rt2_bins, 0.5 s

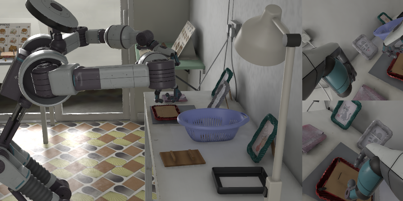R 684 23 61, 0 0 -100, 99 -16 0, 26, tips 24 26 133, 25 91 135, 9 54 93. L 771 208 176, 25 -22 -94, -70 64 -33, 0, tips 30 -55 100, 26 -59 153, 8 -54 93. Base. Camera 27 -1961 827, 26 90 -34, 96 -27 0

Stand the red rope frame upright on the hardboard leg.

0 124 136 101 128 128 128 200 128 128 128 128 128 128 128 128 128 128 128 128 128 128 128 255 128 128 128 128 128 128 128 128 128 128 128 128
